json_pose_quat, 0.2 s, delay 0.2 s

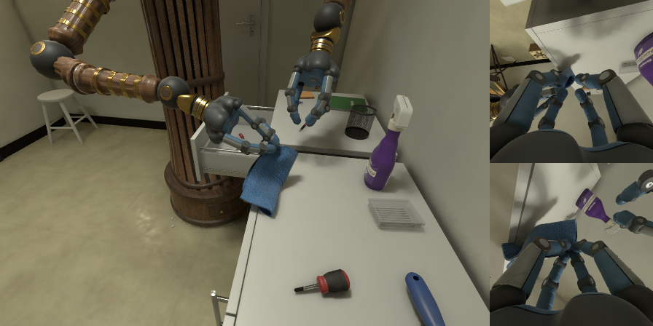R 805 -173 916, 78 53 -33, 35 8 93, 1, tips 0 -15 178, 11 4 178, -2 6 182, -13 0 179. L 780 -38 940, 35 -54 -77, 30 84 -45, 28, tips 0 24 179, 24 0 179, 0 -24 179, -24 0 179. Camera 1188 -504 1223, -67 45 -59, 56 83 -1
{"right": {"position": [0.805, -0.173, 0.916], "rotation": [0.236, 0.429, 0.695, 0.527], "gripper": 0.001, "thumb": [0.000, -0.015, 0.178], "index": [0.011, 0.004, 0.178], "middle": [-0.002, 0.006, 0.182], "ring": [-0.013, 0.000, 0.179]}, "left": {"position": [0.780, -0.038, 0.940], "rotation": [0.214, 0.102, 0.934, -0.266], "gripper": 0.028, "thumb": [0.000, 0.024, 0.179], "index": [0.024, 0.000, 0.179], "middle": [0.000, -0.024, 0.179], "ring": [-0.024, 0.000, 0.179]}}

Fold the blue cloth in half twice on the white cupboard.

{"right": {"position": [0.822, -0.208, 0.951], "rotation": [0.188, 0.502, 0.621, 0.572], "gripper": 0.000, "thumb": [0.000, 0.015, 0.157], "index": [-0.031, 0.000, 0.142], "middle": [0.000, -0.044, 0.140], "ring": [0.031, 0.000, 0.142]}, "left": {"position": [0.779, -0.038, 0.940], "middle": [0.000, -0.024, 0.180]}}
